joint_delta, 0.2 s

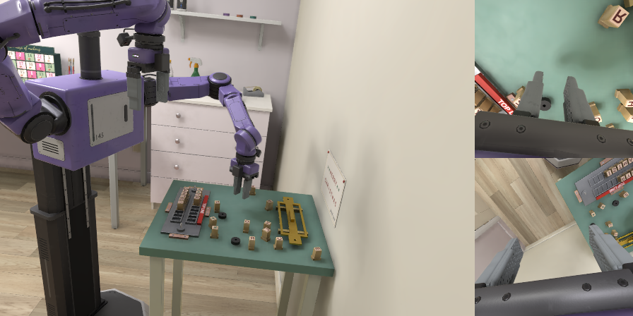R joints 158 38 59 99 98 125 -172, 392 -163 452, 0 0 -100, 0 100 0, 94. L joints 102 45 62 98 73 83 97, 517 210 73, 0 0 -100, 95 -32 0, 31. Torso joints 831. Base. Camera 906 -857 666, -34 86 -38, 91 40 10

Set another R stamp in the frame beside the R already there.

L477487517399508519719500 B500500500
